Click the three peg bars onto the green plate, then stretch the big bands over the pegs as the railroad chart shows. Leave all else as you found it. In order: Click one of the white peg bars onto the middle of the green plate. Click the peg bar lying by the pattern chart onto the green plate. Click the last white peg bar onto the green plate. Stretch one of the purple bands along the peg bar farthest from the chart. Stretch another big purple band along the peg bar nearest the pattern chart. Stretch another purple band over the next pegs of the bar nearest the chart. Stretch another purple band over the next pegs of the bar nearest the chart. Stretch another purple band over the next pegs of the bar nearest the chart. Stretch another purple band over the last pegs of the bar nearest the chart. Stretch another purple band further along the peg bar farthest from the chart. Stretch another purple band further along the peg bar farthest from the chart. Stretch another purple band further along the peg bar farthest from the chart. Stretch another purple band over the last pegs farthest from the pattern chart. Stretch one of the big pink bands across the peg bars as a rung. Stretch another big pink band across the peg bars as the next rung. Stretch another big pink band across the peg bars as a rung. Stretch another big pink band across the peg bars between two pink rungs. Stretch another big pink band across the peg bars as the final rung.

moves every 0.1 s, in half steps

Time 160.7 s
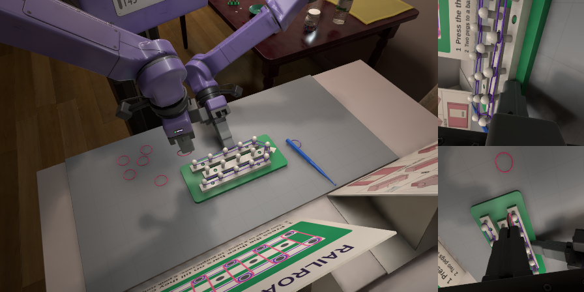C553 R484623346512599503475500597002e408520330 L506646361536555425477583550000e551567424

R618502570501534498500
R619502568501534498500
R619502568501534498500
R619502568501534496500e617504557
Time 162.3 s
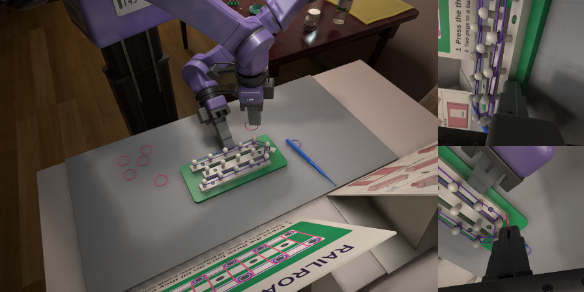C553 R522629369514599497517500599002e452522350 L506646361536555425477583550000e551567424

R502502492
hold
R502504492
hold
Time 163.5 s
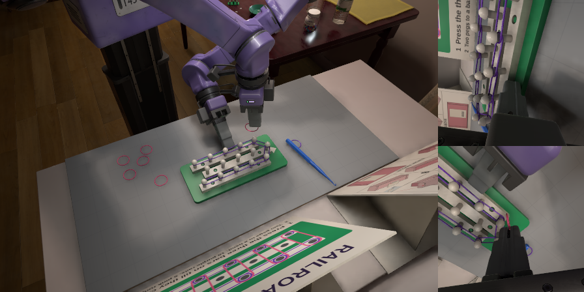C553 R522631369513599498517500599002e452522350 L506646361536555425477583550000e551567424

R505536483
R512524470
R513512460
R509510457
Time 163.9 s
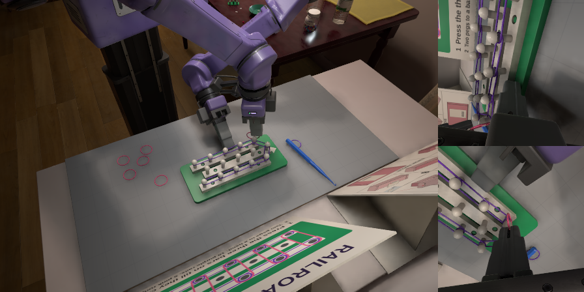C553 R523635364513599498517500598002e454526349 L506646361536555425477583550000e551567424

R510512455e493524480
R515514452e493528480
R525512443e497536481
R536506433e498538483
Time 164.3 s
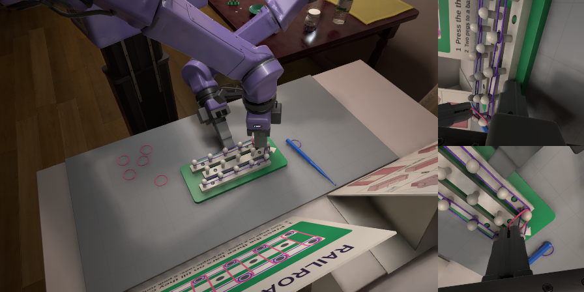C553 R526636356513599498517499598002e453531345 L506646361536555425477583550000e551567424

R540502426e500540485
R540500428e501540488
R529504444
R516510461499500498500
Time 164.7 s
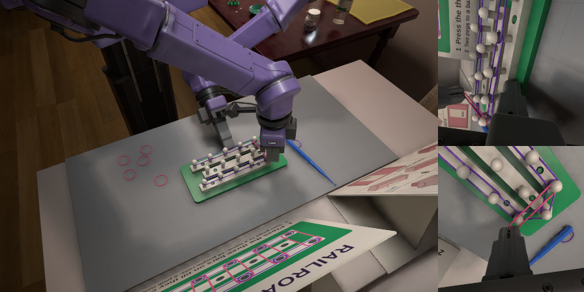C553 R531637346513599499517499598002e453538343 L506646361536555425477583550000e551567424

R502522476
R496532483
R510528494
R527520507
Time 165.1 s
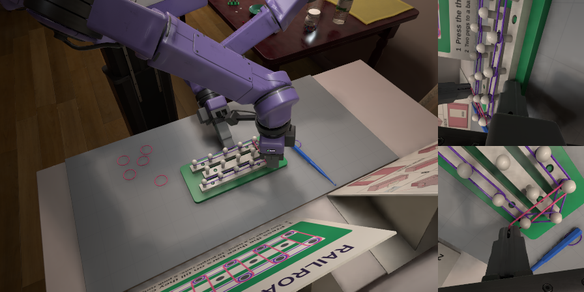C553 R532641345514599499517498598002e453541343 L506646361536555425477583550000e551567424

R537512518
R532506521
R514506516
R499506510
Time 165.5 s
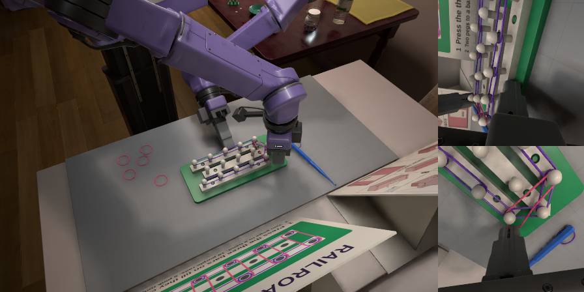C553 R535642349513599498517500599002e457543346 L506646361536555425477583550000e551567424

hold
R498504499
hold
R502502499
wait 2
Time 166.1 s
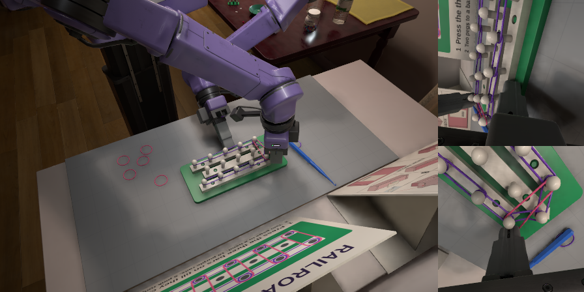C553 R534642349514599498517500598002e457542346 L506646361536555425477583550000e551567424

R504502499500500500510
R504502499500500500508
hold
hold
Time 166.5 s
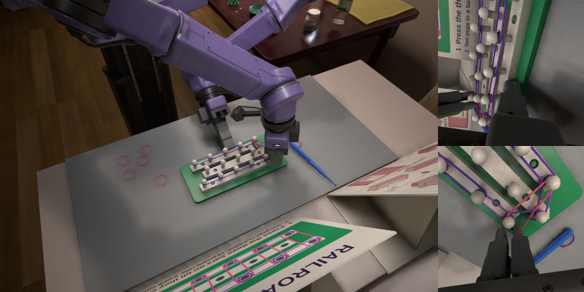C553 R534642349513599498517500599009e457542346 L506646361536555425477583550000e551567424

R502494499
R502478499
R497454497
R486430496e471448486
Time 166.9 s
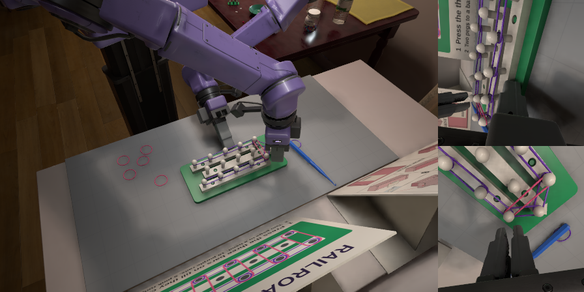C553 R534637349513599498517500598009e456540346 L506646361536555425476583550000e551567424

R456432495
R420454490
R388484485
R372504483e414444463
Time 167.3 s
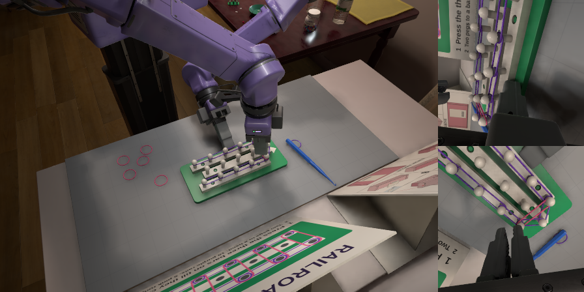C553 R521630348514599498517500598009e447528341 L506646361536555425477583550000e551566424

R366512484e412450467
R366514484e412458471
R366514484e413460477
R366514484e412464481
